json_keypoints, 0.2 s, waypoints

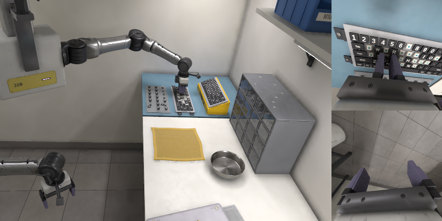R 562 -83 695, 0 0 -100, 0 -100 0, 94. L 259 799 785, 0 0 -100, 84 -54 0, 15. Camera 1301 -225 1591, -63 55 -55, 61 79 9
{"right": {"points": [561.4, -83.2, 815.2, 561.6, -26.3, 695.2, 561.5, -140.3, 695.2]}, "left": {"points": [259.0, 799.2, 905.0, 273.9, 789.4, 785.0, 244.4, 808.4, 784.9]}}

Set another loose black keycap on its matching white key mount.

{"right": {"points": [560.3, -83.0, 815.3, 560.4, -26.0, 695.3, 560.3, -140.0, 695.3]}, "left": {"points": [258.8, 799.6, 895.6, 267.6, 794.4, 775.6, 250.7, 805.3, 775.6]}}
